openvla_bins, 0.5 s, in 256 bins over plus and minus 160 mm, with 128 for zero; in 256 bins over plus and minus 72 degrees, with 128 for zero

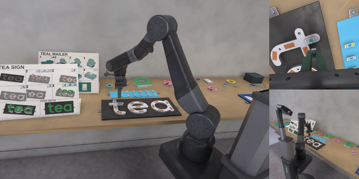R -100 41 1086, -6 89 44, 3 -44 90, 11. Base. Camera 586, 6 -90 -44

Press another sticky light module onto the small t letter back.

134 135 113 129 111 120 0 128 128 128
